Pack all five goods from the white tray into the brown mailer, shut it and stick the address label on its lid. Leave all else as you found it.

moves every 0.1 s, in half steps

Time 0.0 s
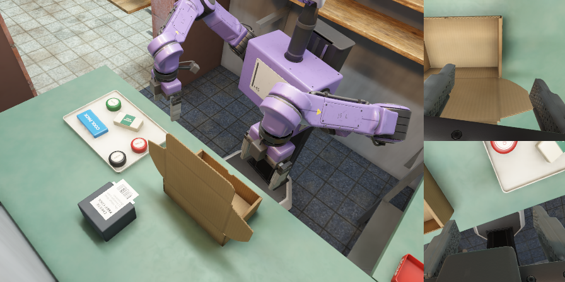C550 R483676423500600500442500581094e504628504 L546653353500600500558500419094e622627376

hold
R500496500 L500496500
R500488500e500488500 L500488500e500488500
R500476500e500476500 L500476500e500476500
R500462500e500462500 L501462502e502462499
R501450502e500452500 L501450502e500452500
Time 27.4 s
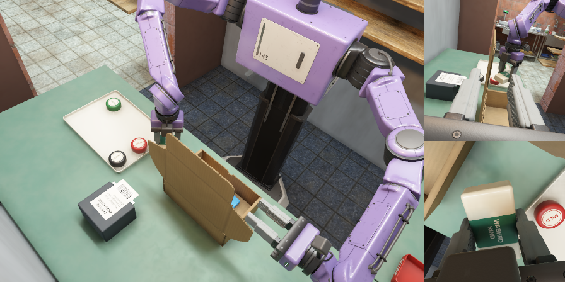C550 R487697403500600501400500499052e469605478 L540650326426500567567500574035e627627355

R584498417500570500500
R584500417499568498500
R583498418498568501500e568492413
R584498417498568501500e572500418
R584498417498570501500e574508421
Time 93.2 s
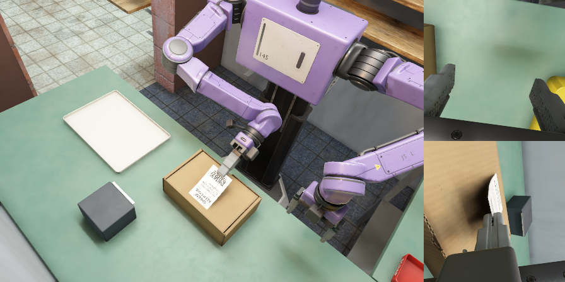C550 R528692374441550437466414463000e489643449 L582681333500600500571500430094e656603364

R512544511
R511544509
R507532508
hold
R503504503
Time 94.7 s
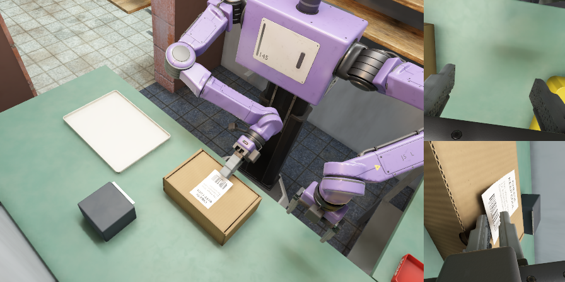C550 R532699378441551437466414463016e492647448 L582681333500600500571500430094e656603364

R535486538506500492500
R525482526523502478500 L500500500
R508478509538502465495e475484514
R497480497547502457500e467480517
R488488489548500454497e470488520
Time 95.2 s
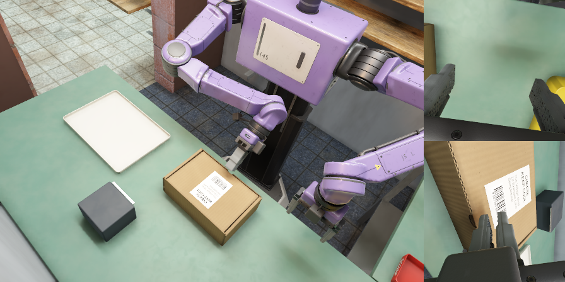C550 R535695382453573451450431447005e489647450 L582681333500600500571500430094e656603364

R479498479548500454500e476496518
R471510469549500453497e486506515
R465520462549500453500
R471524467540500461500
R482528479523498475500
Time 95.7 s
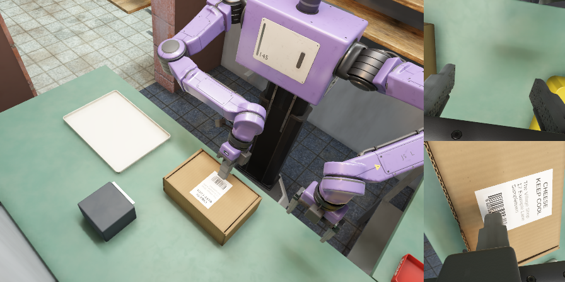C550 R529698376480596479434471430000e487647452 L582681333500600500571500430094e656603364

R493532492
R499536498e504520505
R500530503e505520503
R500518500
R500500500
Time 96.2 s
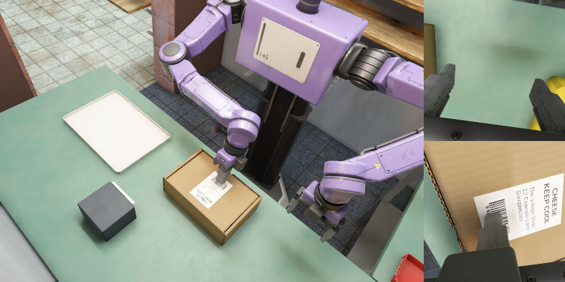C550 R529703375483597481434474430000e488650453 L582681333500600500571500430094e656603364

R500480500
R487468488
R463466460e504482489
R454484453e511494488
R466508463e512508492
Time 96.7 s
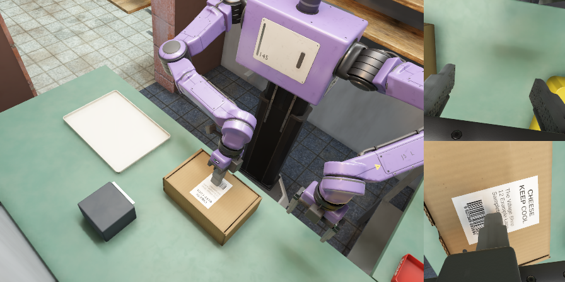C550 R524698370483597481434474429000e488647451 L582681333500600500571500430094e656603364

R483524483e509514498
R496534495e507518502
R500530500
hold
R501500502
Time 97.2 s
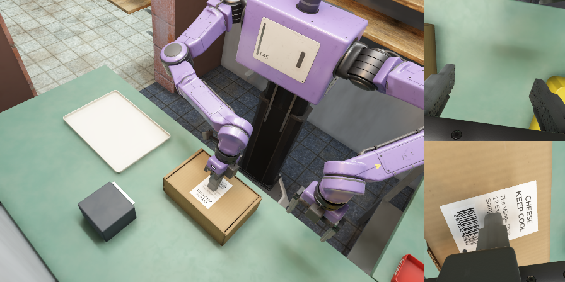C550 R523702369482596480434474430000e489649451 L582681333500600500571500430094e656603364

R501480502
R487468488
R461466460e510482484
R453484451e518494482
R465508462
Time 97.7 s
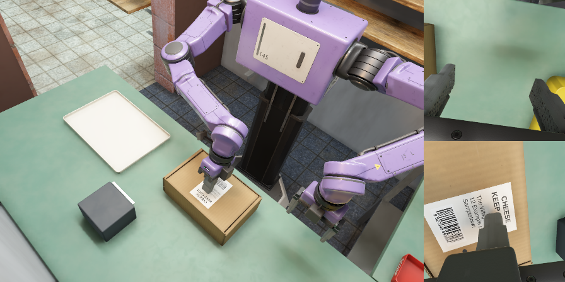C550 R517698363483597481434474429000e490647449 L582681333500600500571500430094e656603364

R484524482
R495534494
R500530500
hold
hold
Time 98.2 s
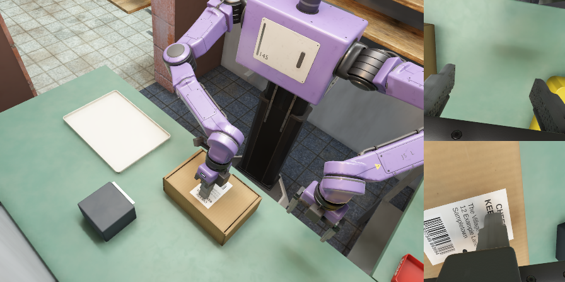C550 R516702362482596480434474430000e492648449 L582681333500600500571500430094e656603364

hold
hold
R504486507
R507462518e485490507
R495444544503500497500e463480521
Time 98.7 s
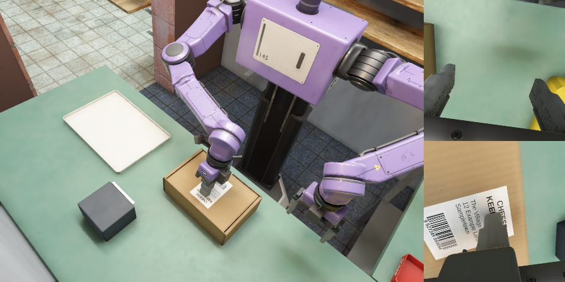C550 R517699363483597481434474429000e491647449 L582681332500600500571500430094e656603364

R478438569506500495500e444484543
R454450600509500492500e422484569
R438462619511500491540e415486589
R429470629512502490540e414484603
R429474632514502488540e420482613
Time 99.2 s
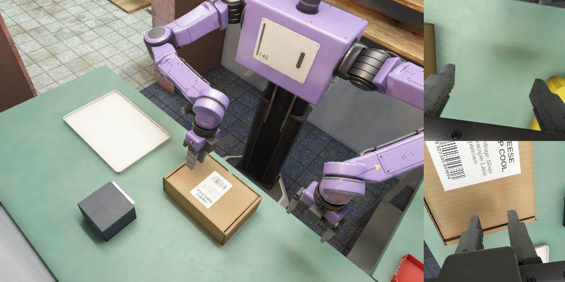C550 R506690384488598486433482428043e476644463 L582681333500600500571500430094e656603364

R429474632514500488540e430480618
R430474634514500488540e441480622
R429472635515500490522e451476624
R429472635515500490500e460474629
R427474633515500490500e470472634
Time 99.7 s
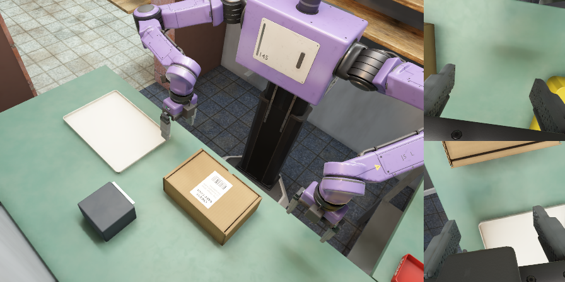C550 R492684412496600495432493427094e463640489 L582681333500600500571500430094e656603364

R432474627514500488500e482472629
R452482591
hold
hold
R498500501
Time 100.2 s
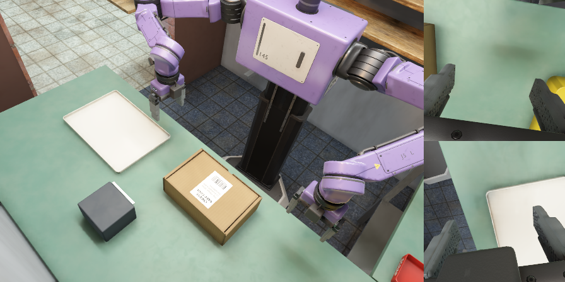C550 R484681426500600499431500427094e461636506 L582681333500600500571500430094e656603364

hold
hold
hold
hold
hold
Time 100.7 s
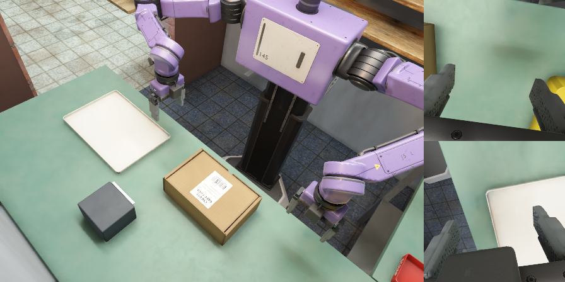C550 R484681426500600500431500427094e461636506 L582681333500600500571500430094e656603364

hold
hold
hold
hold
hold
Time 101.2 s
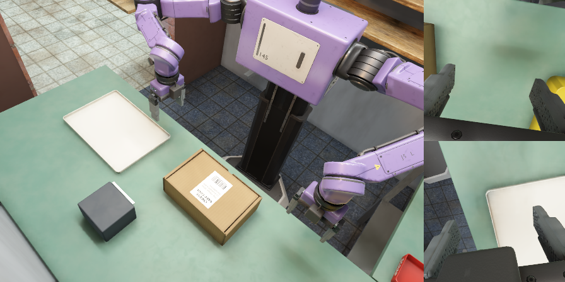C550 R484681426500600500431500427094e461636506 L582681333500600500571500430094e656603364

hold
hold
hold
hold
hold
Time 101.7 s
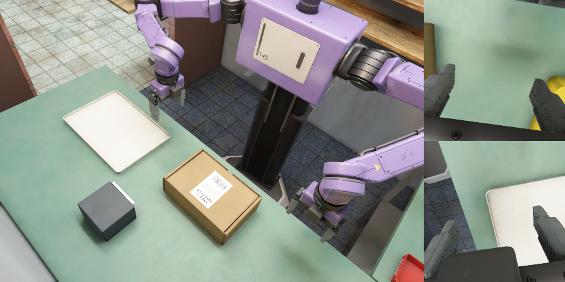C550 R484681426500600500431500427094e461636506 L582681333500600500571500430094e656603364

done
